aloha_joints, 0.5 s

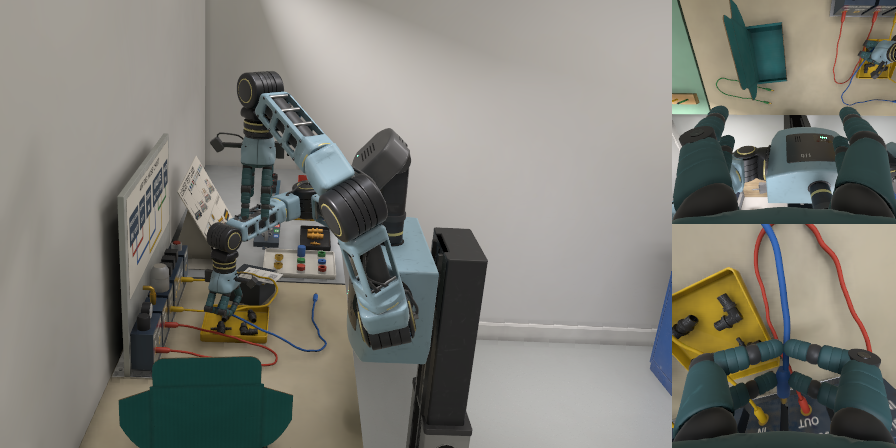R joints 90 64 -98 115 87 -84 -19, 428 -253 99, -1 0 -100, 34 94 0, 0, tips 19 -8 110, 19 8 110, -19 12 109, -19 -14 109. L joints 164 21 -116 74 -26 115 -38, 332 108 544, 0 0 -100, 0 -100 0, 112, tips 19 66 131, 19 -66 131, -19 -66 131, -19 66 131. Torso joints 752. Base. Camera 256 1503 1032, -5 -93 -35, -100 3 6
[2.857, 0.361, -2.016, 1.286, -0.458, 2.014, -0.663, 1.00, 0.019, 0.066, 0.131, 0.019, -0.066, 0.131, -0.019, -0.066, 0.131, -0.019, 0.066, 0.131, 1.575, 1.112, -1.703, 2.003, 1.524, -1.461, -0.332, 0.00, 0.019, -0.008, 0.110, 0.019, 0.008, 0.110, -0.019, 0.012, 0.109, -0.019, -0.014, 0.109, 0.752, 0.000, 0.000, 0.000]

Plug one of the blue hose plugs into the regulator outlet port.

[2.859, 0.361, -2.015, 1.287, -0.456, 2.014, -0.661, 1.00, 0.019, 0.066, 0.131, 0.019, -0.066, 0.131, -0.019, -0.066, 0.131, -0.019, 0.066, 0.131, 1.474, 0.753, -1.712, 1.659, 1.484, -1.370, -0.630, 0.00, 0.019, -0.004, 0.107, 0.019, 0.002, 0.106, -0.019, 0.008, 0.106, -0.019, -0.009, 0.107, 0.752, 0.000, 0.000, 0.000]
